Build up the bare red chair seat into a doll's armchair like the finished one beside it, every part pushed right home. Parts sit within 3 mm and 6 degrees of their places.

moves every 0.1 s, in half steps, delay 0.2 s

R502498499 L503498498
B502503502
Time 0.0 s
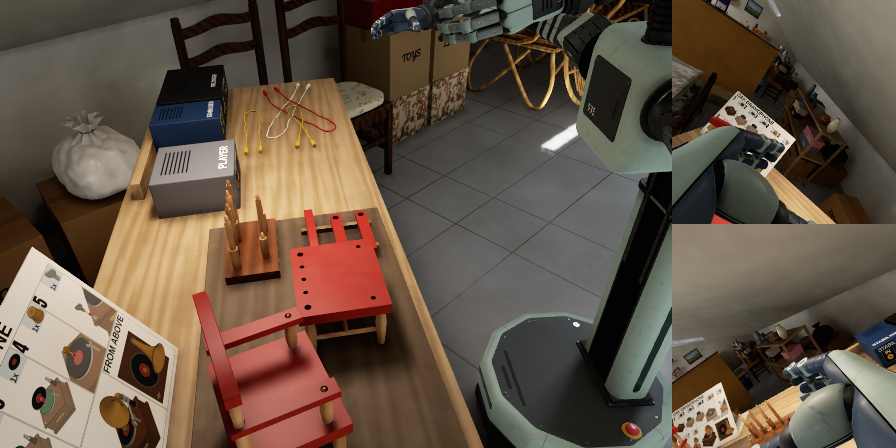C537 R527590560477509403403500523081t513490603i518589604m503590605r489590602e631602617 L535543422423517562559482578080t513510603i518411604m503411605r489410602e624562374

B508512507
L501502497 B517524514
B524535520
B529544524
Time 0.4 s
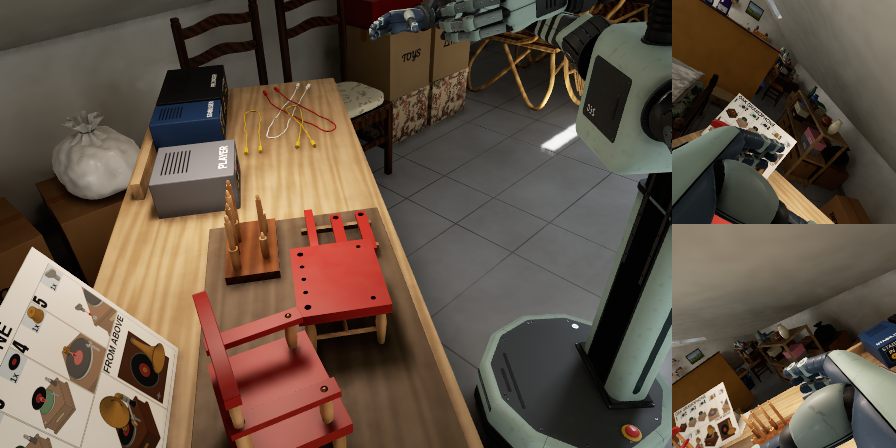C537 R525590557478508403402500522081t513490603i518589604m503590605r489590602e629602615 L535542419423517561558483579080t513510603i518411604m503411605r489410602e623562372

B533550527
R503498498 L503498498 B535552529
B533550529
B529545526
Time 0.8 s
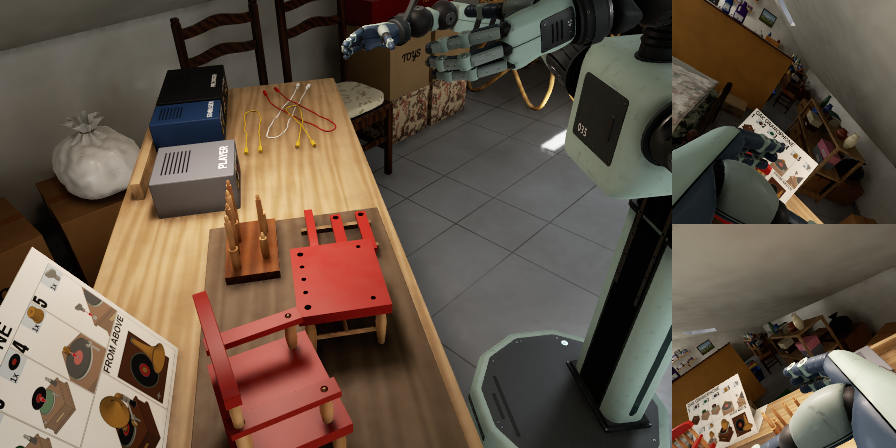C537 R507590525485509401401500515081t513490603i518589604m503590605r489590602e609601595 L527543389418517555552482583080t513510603i518411604m503411605r489410602e620562352

B525538521
B519528515
B510515509
R505500511
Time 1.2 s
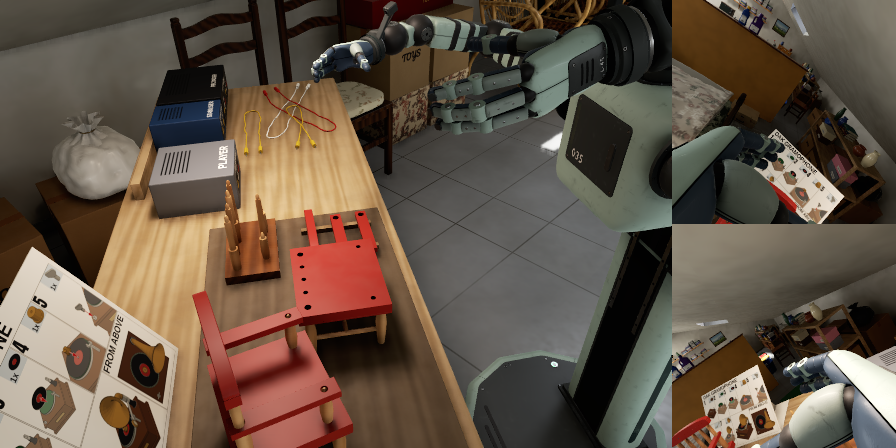C537 R494590496492509401400500508081t513490603i518589604m503590605r489590602e589602571 L524543361415517549546482587080t513510603i518411604m503411605r489410602e619562330

hold
hold
hold
hold
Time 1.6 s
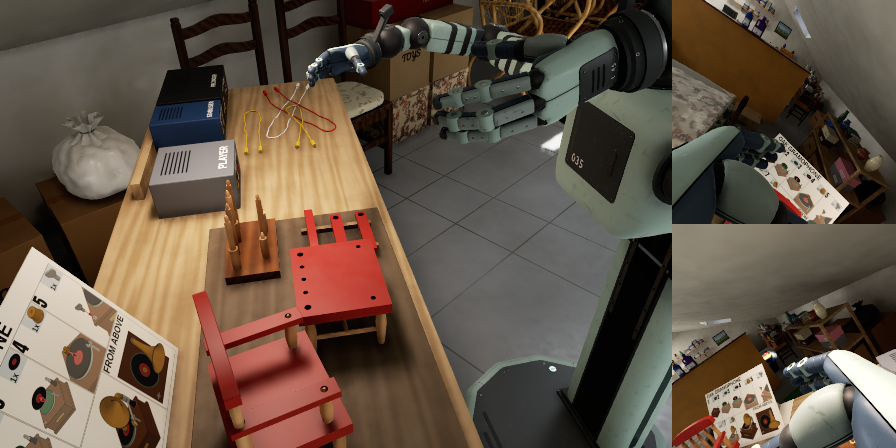C537 R493590494493508401400500507081t513490603i518589604m503590605r489590602e586603566 L525542359414517548546482587080t513510603i518411604m503411605r489410602e619562326

hold
hold
hold
hold
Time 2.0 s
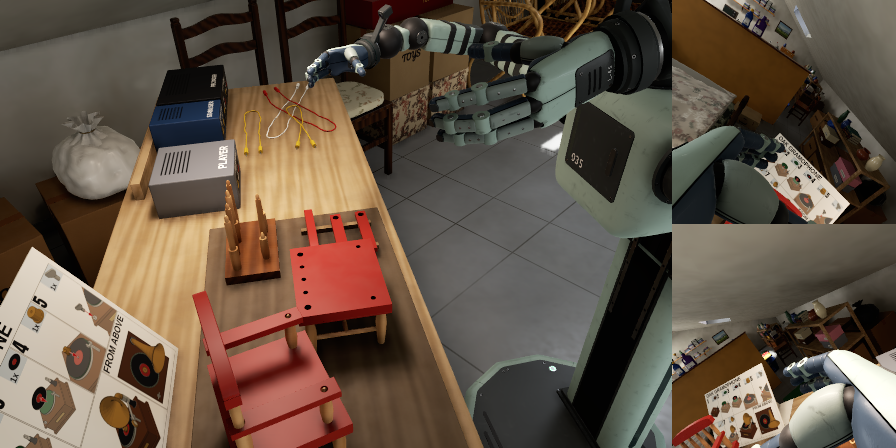C537 R492590492493509401400500507081t513490603i518589604m503590605r489590602e586602566 L523543358414517548545482587080t513510603i518411604m503411605r489410602e619562326

hold
hold
Rr500499500
Ri501500500m501500500r500485501
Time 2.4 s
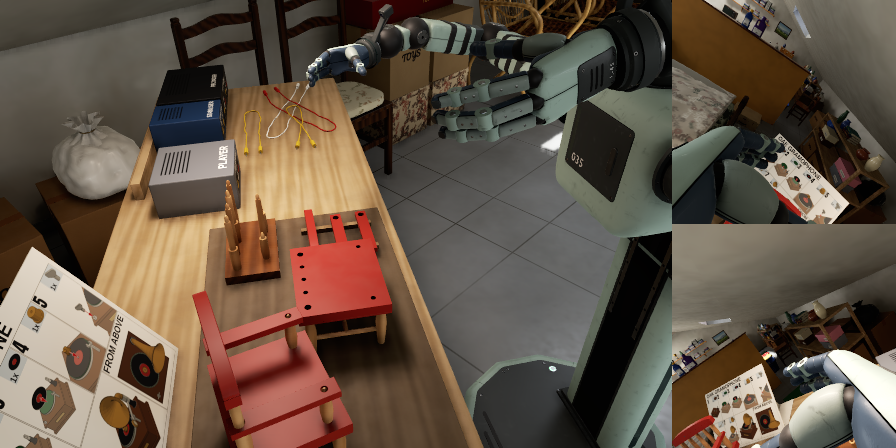C537 R492590493493509401400500507081t513490603i518589604m503590605r489590602e586602566 L524543359414517548545482587080t513510603i518411604m503411605r489410602e619562326

Ri502500500r501459492
Rm502500500r502447467
Rr502462457
Rr502483465
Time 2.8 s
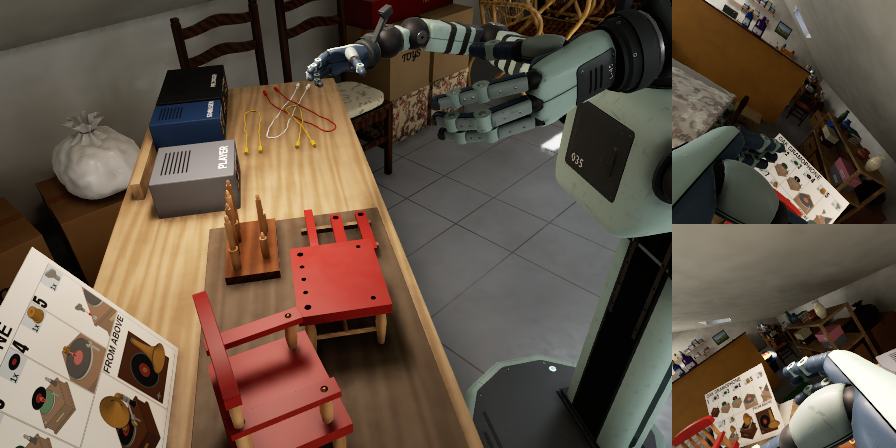C537 R492590493493509401400500507081t513490603i519589604m504590605r490561600e586602566 L524543358414517548545482587080t513510603i518411604m503411605r489410602e619562326

hold
Rr500499494
R501500497t500501500i500496501m500499500r500500496 L503502501t500499500i500501500m500501500r500502500
R486512485504500502500t500504501i500493501m500495500r500501497 L499524506496504500500t500496501i500504501m500505500r500505500
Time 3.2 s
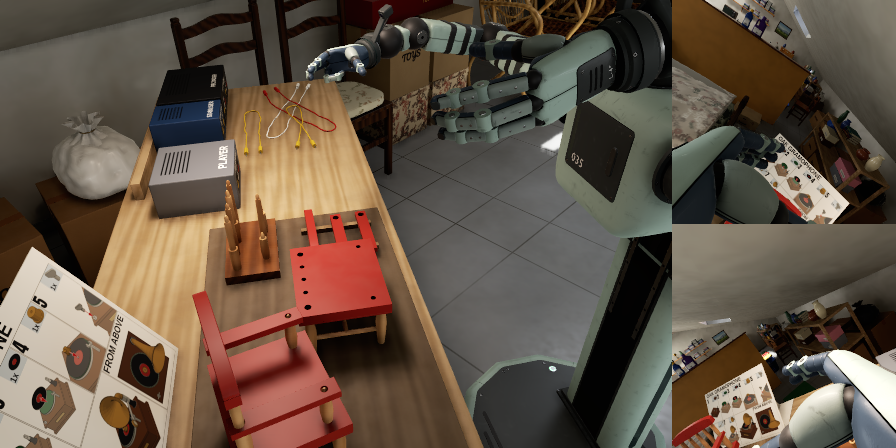C537 R492590493493509401400500507081t513489603i520589604m505590605r492533559e586602566 L524543358414517548545482587080t513510603i518411604m503411605r489410602e619562326

R465526470509500504500t500508501i500490501m500492500 L492548510490508499500t500492501i500508501m500508500r500508500
R448534454520500506500t500510501i500489500m500490500 L489558509481516500500t500490501i500510501m500510500r500510500
R441538447531498509500t500511500i500489500m500489500 L489558509474522500500t500489500i500511500m500511500r500511500
R444536448535498511500t500511500i500489500m500489500 L491550508471524499500t500489500i500510500m500511500r500511500
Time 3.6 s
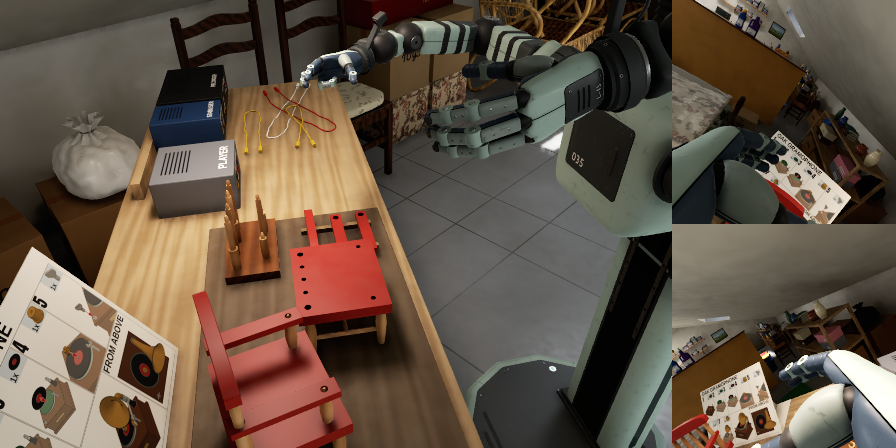C537 R487594489493513401400498506074t513495604i520580606m505584605r492534556e582598565 L523549360416520551549486586075t513505604i518417605m503416605r490416602e619564324

R453532454536498513500t500511500i500489500m500489500 L494538509471524499500t500489500i500511500m500512500r500511500
R459526460536500513500t500506500i500496500m500489500 L496530509471526499500t500489500i500511500m500511500r500511500
R460524461535500511500t500505500i500496500m500495500 L496528509469526500500t500488500i500511500m500511500r500511500
R460524461535500511500t500504500m500496500 L495528508472524501500t500489500i500511500m500511500r500511500
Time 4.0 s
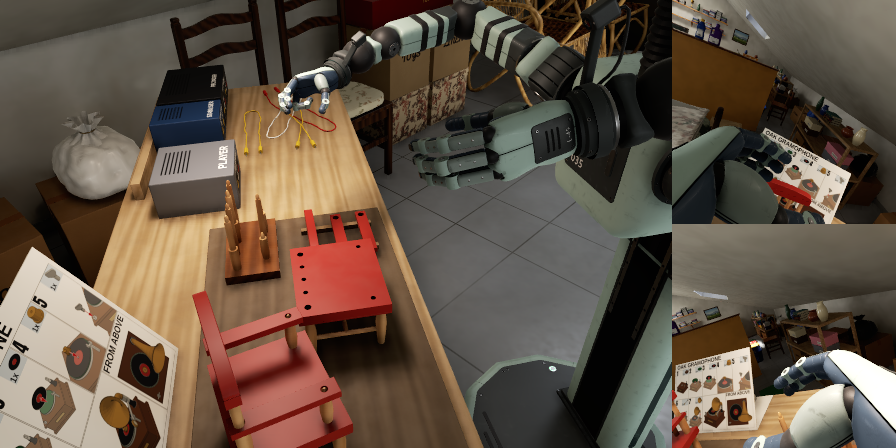C537 R476603479493538408401488503048t513508605i520566606m505570605r492534556e569585558 L520560362426532559563503577048t513492605i518431606m503430605r490430602e620572321

R460526461535500511500t500504500m500498500 L494526506471524499500t500490500i500506500m500505500r500505500
R461526463536498513500t500501500m500499500 L494526506471524499500t500497500i500505500m500505500r500505500
R461526463536498513500t500507499i500496499m500496499r500500499 L495526508469526500500t500497500m500503500r500503500
R462526462535500511500t500502500i501500500m500499500 L495526508471526499500t500496499i500505499m500503499
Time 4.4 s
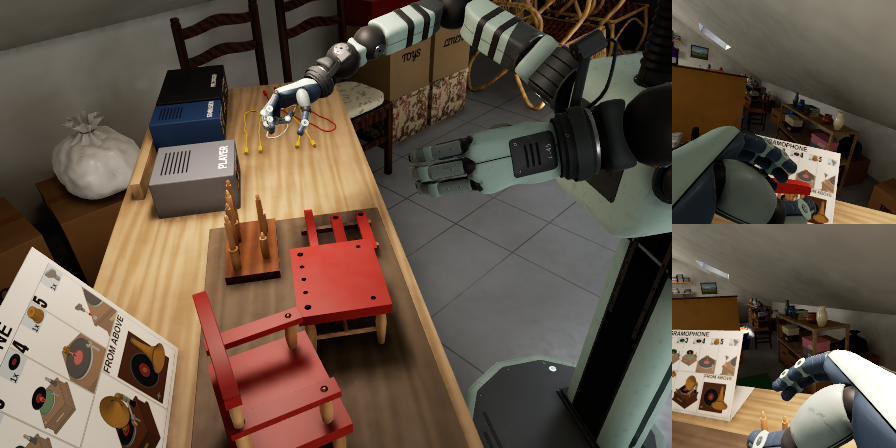C537 R466609471489559420402479498039t513513604i520564606m505565605r492534556e558576548 L519566364437546563576518563025t513479605i518442606m503441605r490441602e621577319

R462526462535500511500i500501500 L495526508471524499500t500499500i500501500m500501500
R462528462535500511500 L496524509471524499500t500499500m500501500
R464526464535498511500m500501500r500500501 L495524510469524500500
R462528462535498511500 L495526510469526500500
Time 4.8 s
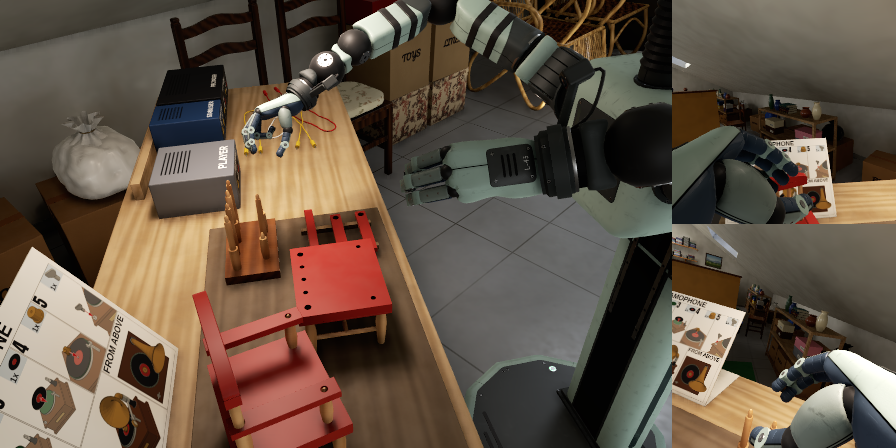C537 R457615464484577438404472490036t513515604i520564605m505563605r492534555e549570536 L518573365449560562586528543020t513477604i518445605m504444605r490444602e620578319

R462528462534500514500 L495526510471526499500
R462530462536500513500 L495526510471524499500
R462532465535500511500 L495526510471524499500
R464536464535498511500 L496526512471524499500
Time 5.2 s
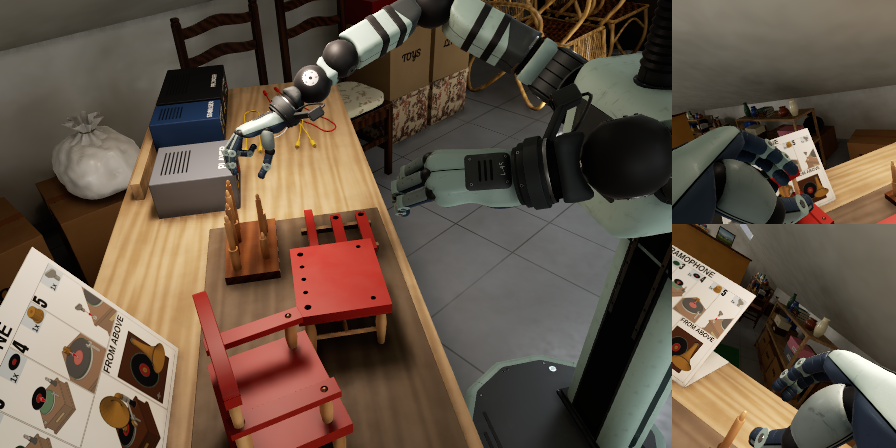C537 R449622457477589460407467481037t513515604i520564605m505564605r492534556e542567520 L516579367461573556592535519020t513477605i518444606m504444605r490444602e618577319

R466540467533500512500 L494526513469524500500
R472538473527500509500 L494526513469524500500
R480536482520500506500 L496526512471524499500
R490524492 L497526514471524499500
